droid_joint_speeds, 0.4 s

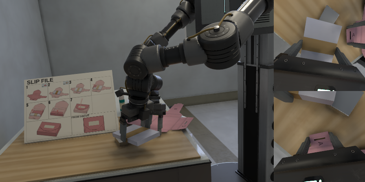R joints 52 1 -84 70 -59 -39 -87, 486 56 24, 18 21 -96, 74 -68 0, 64. L joints 57 25 -67 71 -71 -22 -123, 579 170 84, 10 -24 -96, -91 -41 1, 104. Torso joints 745. Base. Camera 755 966 432, -23 -94 -23, -96 26 -10

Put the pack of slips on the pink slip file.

[-0.05, 0.03, 0.16, -0.06, -0.05, -0.23, 0.48, 0.47, -0.07, 0.31, -0.09, 0.63, -0.01, -0.11, 0.66, 0.13, 0.002, 0.000, 0.000, 0.000]
